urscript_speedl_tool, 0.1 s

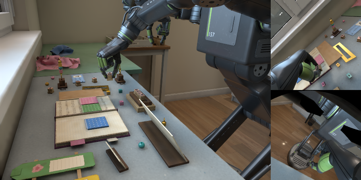R 90 115 851, 0 100 -1, 94 0 33, 15, tips 15 26 124, 15 68 125, 6 43 74, -10 40 66, -21 39 59. L -90 225 727, 1 100 0, 97 -1 23, 4, tips 15 -32 124, 16 -57 125, 7 -45 63, -10 -42 56, -22 -41 51. Base. Camera 330, 1 36 93, 100 -2 0

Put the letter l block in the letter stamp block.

speedl(in_tool([0.186, -0.004, -0.106, 0.00, 0.00, 0.00]), a=5) # right
rq_move(216) # right
set_thumb([0.000, 0.000, 0.000]) # right
set_index([0.000, 0.000, 0.000]) # right
set_middle([0.000, 0.000, 0.000]) # right
set_ring([0.000, 0.000, 0.000]) # right
set_little([0.000, 0.000, 0.000]) # right
speedl(in_tool([-0.068, 0.081, 0.005, -0.13, 0.12, -0.13]), a=5) # left
rq_move(255) # left
set_thumb([0.000, 0.000, 0.000]) # left
set_index([0.000, 0.000, 0.000]) # left
set_middle([0.000, 0.000, 0.000]) # left
set_ring([0.000, 0.000, 0.000]) # left
set_little([0.000, 0.000, 0.000]) # left
set_base([0.000, 0.000, 0.00])
